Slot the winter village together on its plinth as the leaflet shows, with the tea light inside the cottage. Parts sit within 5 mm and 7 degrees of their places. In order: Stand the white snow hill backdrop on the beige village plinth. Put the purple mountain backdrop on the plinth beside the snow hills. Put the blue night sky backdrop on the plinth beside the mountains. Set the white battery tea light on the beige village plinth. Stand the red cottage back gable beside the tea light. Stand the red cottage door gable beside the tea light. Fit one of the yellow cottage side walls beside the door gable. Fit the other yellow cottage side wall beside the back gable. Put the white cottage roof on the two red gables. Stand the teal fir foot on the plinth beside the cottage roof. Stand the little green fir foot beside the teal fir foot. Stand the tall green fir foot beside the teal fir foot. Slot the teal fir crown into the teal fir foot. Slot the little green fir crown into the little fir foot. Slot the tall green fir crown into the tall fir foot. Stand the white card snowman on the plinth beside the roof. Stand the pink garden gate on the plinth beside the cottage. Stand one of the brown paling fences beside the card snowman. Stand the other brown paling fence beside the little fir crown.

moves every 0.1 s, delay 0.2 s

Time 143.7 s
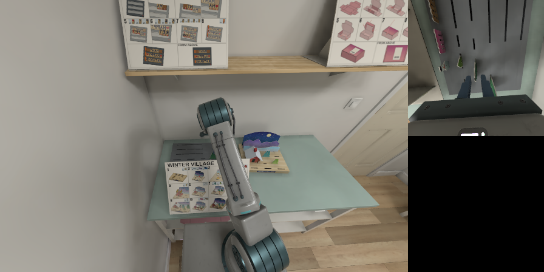C543 R521683402500600500498500600022e510565338 E497543

hold
hold
hold
R500500500500500500478
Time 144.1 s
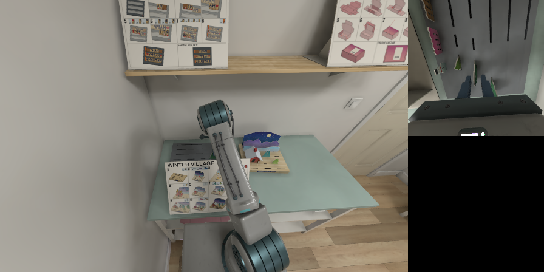C543 R521686401500600500498500600022e510566339 E497543

hold
hold
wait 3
R500489500
R502477501
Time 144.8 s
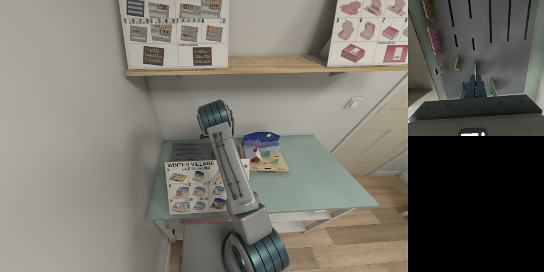C543 R521686401500600500498500600002e510566339 E497543

R509464503
R520460506
R535468511500501500500
R547480515
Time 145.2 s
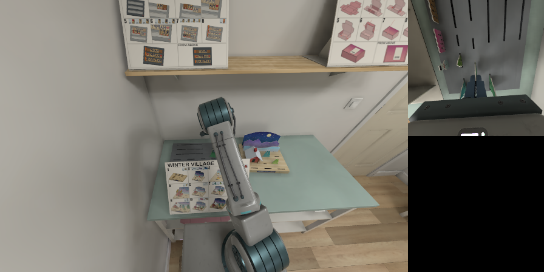C543 R523676402500600500498500600002e512559335 E497543

R553489518500501500500
R554491518
R554491517
R554492516501501500500
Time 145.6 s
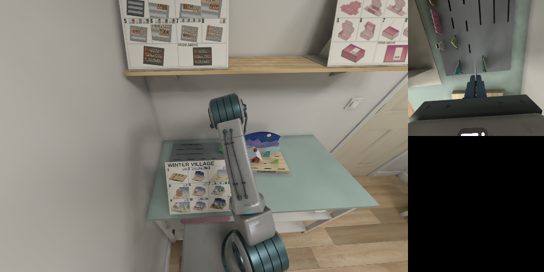C543 R542668408499600500500500600002e523560338 E497543

R555493515
R555494512500501500500
R556495509500501499500
R557497506
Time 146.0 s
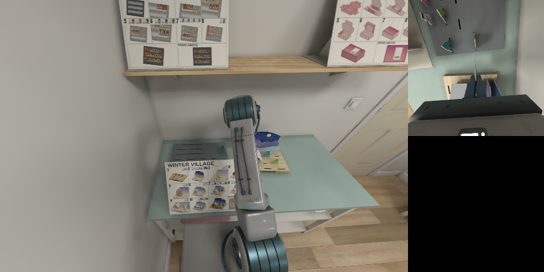C543 R564664414499600501500499600002e536565343 E497543

R557499503500501500500
R556501499
R556504494500501500500
R555505490501501500500
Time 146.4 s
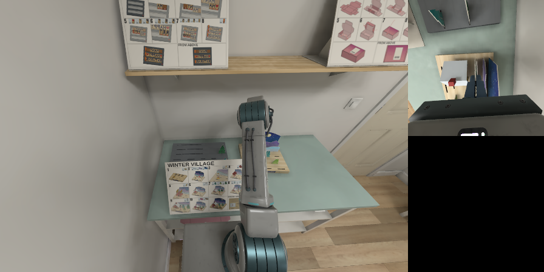C543 R588664416499600500502500600002e549571346 E497543

R555507487
R554509484500501500500
R553510482500501500500e529515499
R552510482
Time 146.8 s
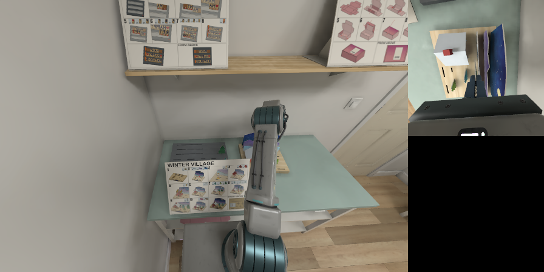C543 R610666411499600500503500600002e563576345 E497543

R548514483500501500500
R542519485500501500500
R526522491
R510521497
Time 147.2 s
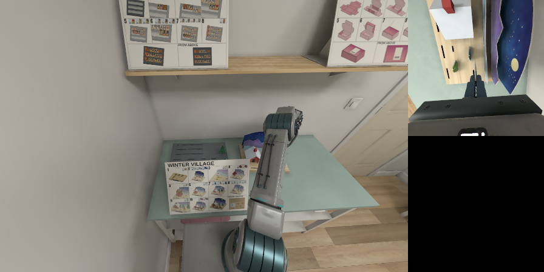C543 R631671404499600500504500600002e575583344 E497543

R500514500
hold
R500500500
hold
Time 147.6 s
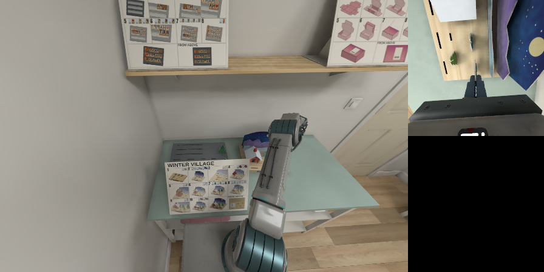C543 R635678402499600500504500600002e577587344 E497543

hold
hold
R500503499
R501506499
R501507499
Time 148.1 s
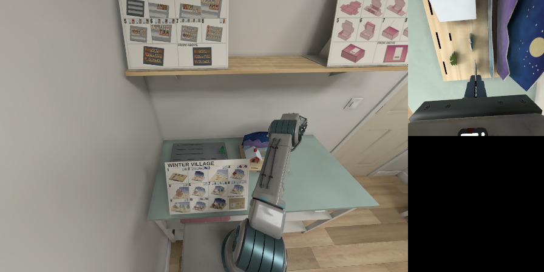C543 R635679402499600501505500600002e577587345 E497543

R500506500
R499506500
R499507500
R500507500
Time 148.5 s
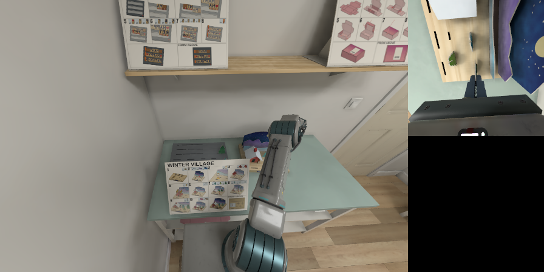C543 R635681402499600501505499600002e578589345 E497543

R501507500
hold
R500503500
hold
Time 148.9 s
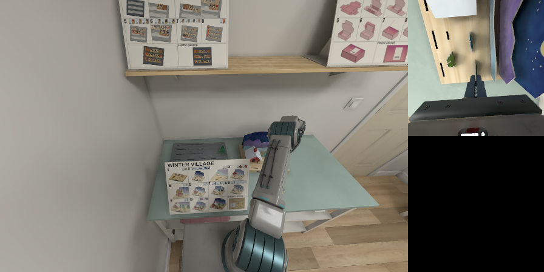C543 R636683402499600501505499600002e578590345 E497543

hold
R500503500500500500520
hold
hold
hold
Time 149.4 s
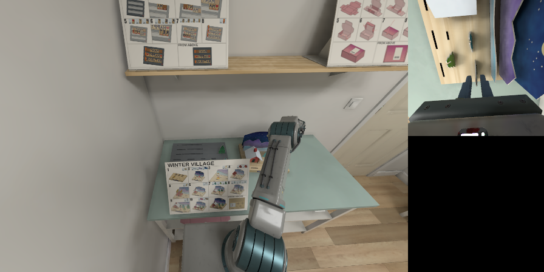C543 R635684402499600500505500600022e578590345 E497543

hold
hold
hold
R500488500
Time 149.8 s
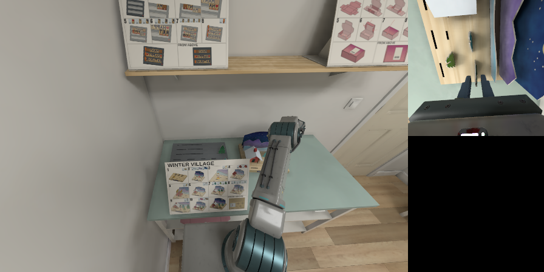C543 R635684402499600501505500600022e578590345 E497543

R499475500
R494460499
R485455497
R469464496
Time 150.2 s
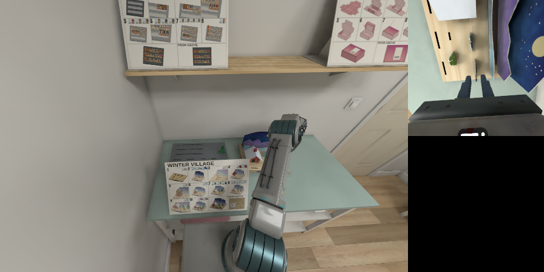C543 R634675402499600501505499600022e576585344 E497543

R453481493500499500500
R443495492
R441501492499499500500
R442504492499499500500
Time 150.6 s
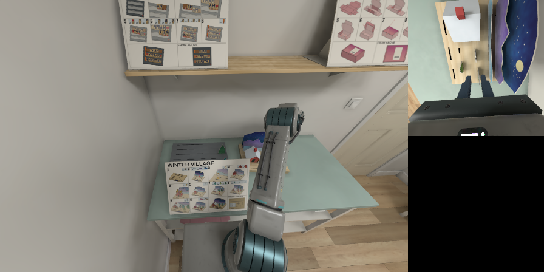C543 R618666400499600501504499600022e564569341 E497543

R442505492
R441505492500499500500
R441505492500498500500
R442505492
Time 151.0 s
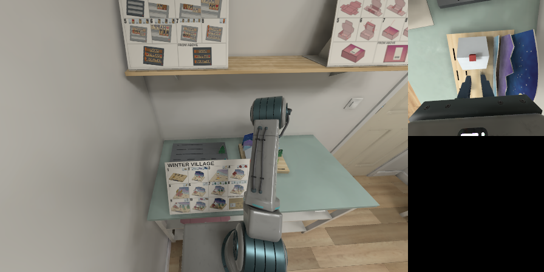C543 R594667397500600501503499600022e549560338 E497543

R443504492
R442504492499499500500
R442504492
R442505492500499500500
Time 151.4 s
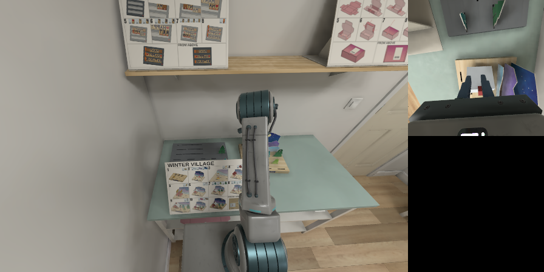C543 R570669394500600501501499600022e536554335 E497543

R443506492500499500500
R445509492
R452514493499499500500
R470519496
